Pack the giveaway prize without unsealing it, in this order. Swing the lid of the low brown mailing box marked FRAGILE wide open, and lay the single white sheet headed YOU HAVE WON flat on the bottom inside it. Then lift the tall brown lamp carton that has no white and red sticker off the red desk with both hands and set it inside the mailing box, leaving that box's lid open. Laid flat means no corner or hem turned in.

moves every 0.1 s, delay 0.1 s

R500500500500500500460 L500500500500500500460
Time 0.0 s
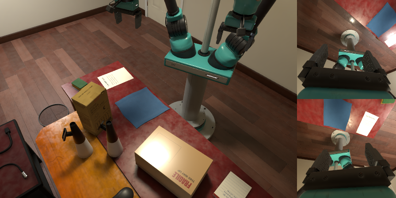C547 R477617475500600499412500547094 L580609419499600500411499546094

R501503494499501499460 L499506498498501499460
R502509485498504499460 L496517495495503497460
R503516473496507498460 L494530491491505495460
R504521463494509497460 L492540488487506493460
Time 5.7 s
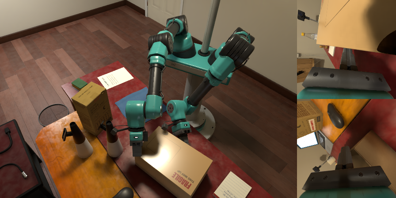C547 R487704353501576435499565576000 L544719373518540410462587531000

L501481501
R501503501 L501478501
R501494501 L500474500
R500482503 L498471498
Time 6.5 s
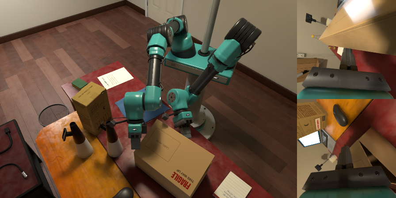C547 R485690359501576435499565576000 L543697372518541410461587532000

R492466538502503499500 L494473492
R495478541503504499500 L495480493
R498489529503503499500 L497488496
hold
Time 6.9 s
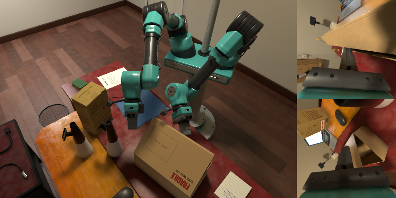C547 R483677373499578437502563578000 L541687369518541410461587532000

hold
L500500500
R500500502 L499501500
R500501512501502500500 L497506497500501500500
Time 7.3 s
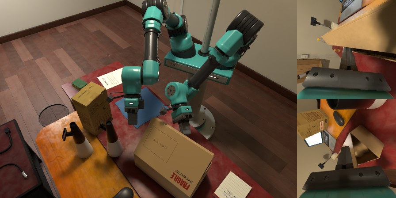C547 R483677375499579438503562579000 L541686369518541410461587532000

R500501524502504499500 L495511494
R500502538504506498500 L493512491500501500500
R499504548505508497500 L491508490
R500504555506509497500 L490494487499503501500
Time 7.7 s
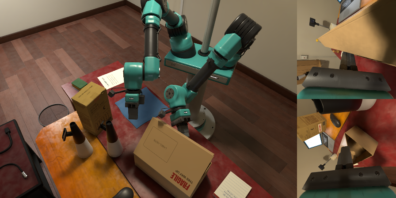C547 R483678388497581442510558581000 L538690366516541410462587532000

R500504556506508497500 L489479485498505502500
R501504556506508497500 L489471484497505502500
R500505558507509497540 L487469483497506502500
R499505556506509497540 L485471481497507502500
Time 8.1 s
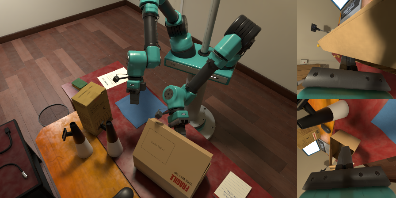C547 R484679412494586449523551583000 L533681359510538408462587532000

R497506557506509497540 L484473479497507503500
R495509556507509497539 L482477477497507503500
R492510556507510497500 L481479475497507503500
R488512555507510497500 L479483473496507502500
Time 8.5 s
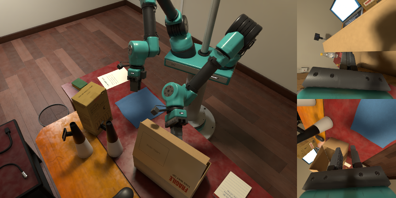C547 R482683437492591459537541583033 L525670350499534406461586532000

R487513553507509496500 L479487473496507502500
R484515551507509496500 L478496472497507503500
R481516552507510497500 L477502471497507503500
R479517549507510497500 L478509472497506502500
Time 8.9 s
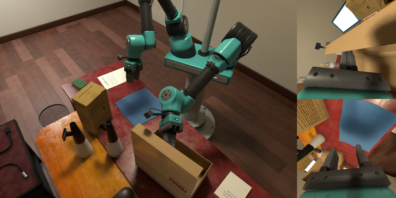C547 R476688460491595469551531580050 L516666338488530405461587532000

R476519549507510496500 L478511473497506502500
R474520546507510496500 L481512475497506502500
R473521545507510497500 L482512478497506502500
R472522544507510497500 L485512481498506502500
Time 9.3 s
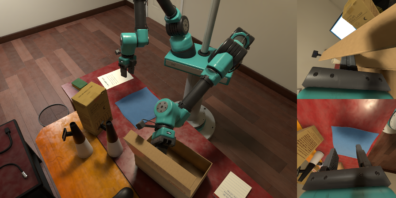C547 R466697481493598479564520574050 L507670326479525406462587532000

R472522542507509497500 L487511485498506502500
R471522543507510497500 L490510487498505502500
R471522543507510497500 L492509490
R472522542507509497500 L499505498502502499500
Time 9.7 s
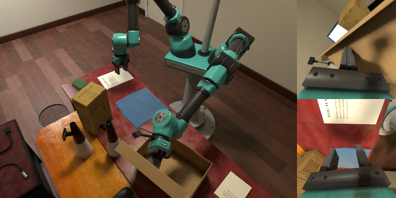C547 R454706500496599490575510565050 L502674320471522407462587532000

R475523538506508497500 L505503507505501496500
R479526532505507498500 L513500515509500492500
R484529524504506498500 L515504521513500489500
R490531514503504499500 L520502523515499489500
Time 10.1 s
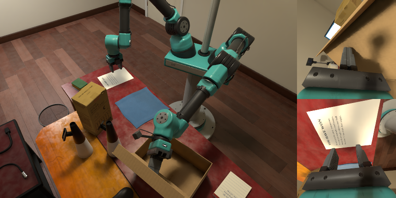C547 R444717516499600498583501556050 L505675324472533410470586541000

R495531506 L522504523516499489500
R498528502 L526503525517499490500
R500524500 L529503526518498492500
R501514499 L535503525519496496500
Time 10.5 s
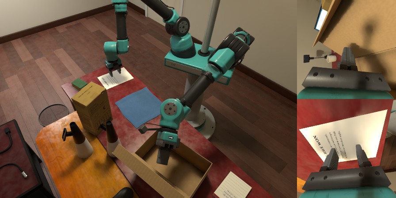C547 R442730519500600500584500554050 L515677334480557420482578560000

L539502525519495500500
L541501522518493503500
L543501520517492506500
L543501519516491508500
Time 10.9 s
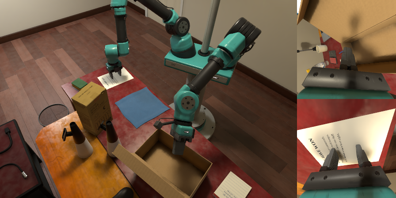C547 R443732518500600500584500554050 L532678344484576436475559577000

L543500518516491508500
L542501518517492507500
L542500518516492507500
L542500519516492508500
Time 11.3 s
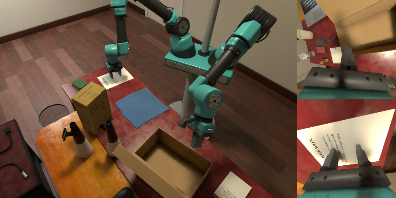C547 R443732518500600500584500554050 L550678351481587454460537584000

L542500518516491508500
L541500518516491508500
L538499517515493507500
L531499514513494505500
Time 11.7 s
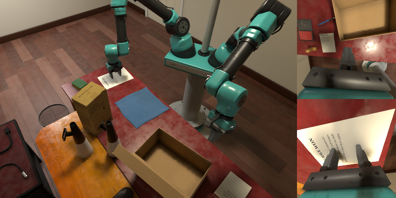C547 R443732518500600500584500554050 L568678359475592471447512584000

L521500509509496504500
L511501505505498502500
L505500501
L500500500
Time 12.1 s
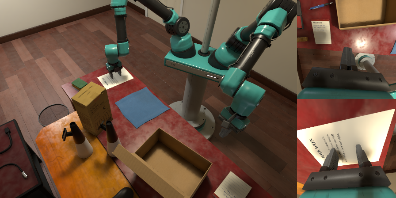C547 R443732518500600500584500554050 L576677363472594480443500582000

hold
R500501500
R499507500
R499512501
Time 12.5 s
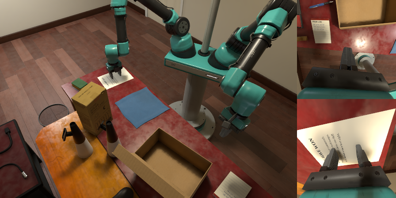C547 R443733518500600500584500554050 L576677363472594480443500582000

R500509501
R500504500500499500500
R499503501500496500500
R498502503501492500500
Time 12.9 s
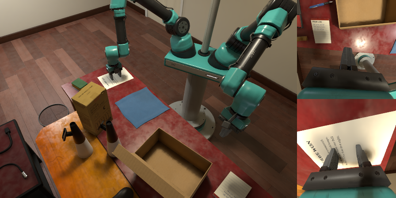C547 R442735519500600500583500556050 L576677363472594480443500582000

R496502505501488500500
R494502506500484500500
R494501507500482499500
R494501507501482499500
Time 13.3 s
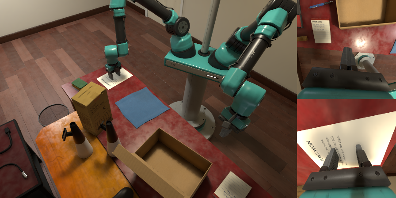C547 R440735521500600499568500573050 L576677363472594480443500582000

R493502507501481500500
R493502507501481500500
R493501507501481500500
R493501508501481500500
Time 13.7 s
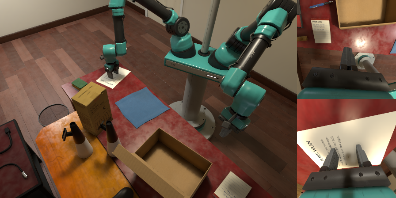C547 R437735524500600500545500589050 L576677363472594480443500582000

R493501508500481500500
R493501507500481500500
R493501507501481500500
R493501507501481500500
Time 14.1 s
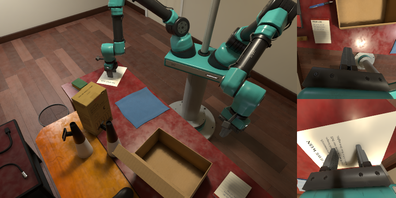C547 R434735527499600500518501598050 L576677363472594480443500582000

R493502508501482499500
R493501508501481500500
R494501507501481500500
R494501507500481500500
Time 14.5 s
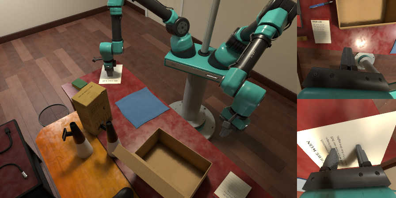C547 R432735530500600500491500600050 L576677363472594480443500582000

R493501507500481500500
R493501508501481500500
R493501507501481500500
R493501507501481500500
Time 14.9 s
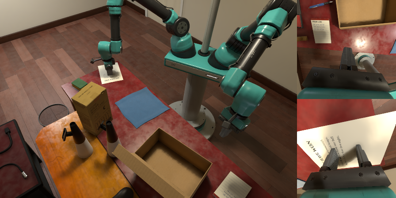C547 R429735533500600500463500593050 L576677363472594480443500582000

R493501507501482500500
R493501507500483500500
R495501505500486500500
R497501504501490500500
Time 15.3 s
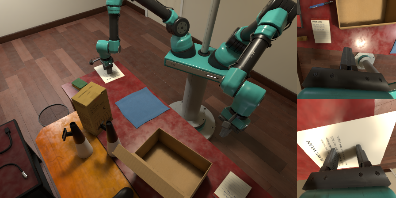C547 R427735536499600499443500582050 L576677363472594480443500582000

R498501502
hold
hold
R499491502497500498500
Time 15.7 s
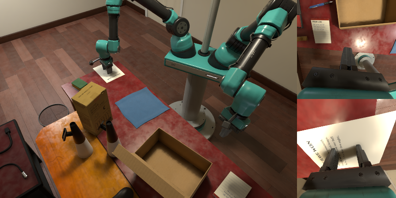C547 R426735536500600500438500579050 L576677363472594480443500582000

R498483504494501496500
R496483506491502495500
R495488509490501494500
R495491510489501494500
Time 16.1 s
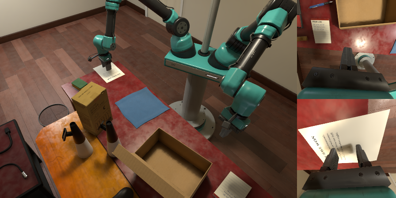C547 R424729539506599487440514579050 L576677363472594480443500582000

R494494512488502494500
R492496515486502493500
R490496517484502492500
R489496519483502492500
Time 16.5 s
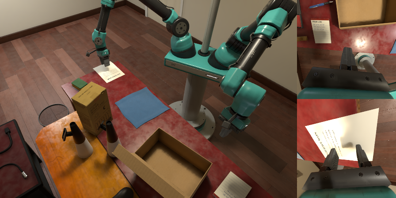C547 R421727546514594468445535576050 L576677363472594480443500582000

R488496520483502491500
R488496521483502491500
R488495521482503492500
R489496521482503492500
